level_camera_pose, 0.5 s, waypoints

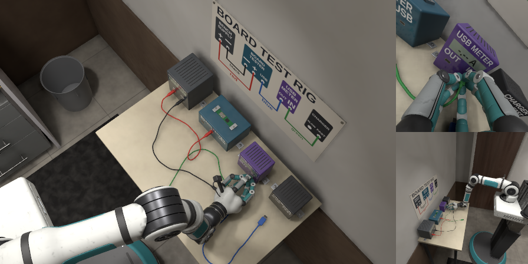R 159 1329 382, 65 29 70, 66 25 -71, 6, tips 0 -11 145, 10 -3 145, 6 10 145, -6 8 144, -9 -2 145. Base. Camera 1369, -1 92 39, 100 1 0
R540832346565529570566525429006t500500500i500500500m500500500r500500500l500500500 B500500500

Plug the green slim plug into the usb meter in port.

R543832348565529570566525429022t500525482i468510473m481472472r519475473l531509472
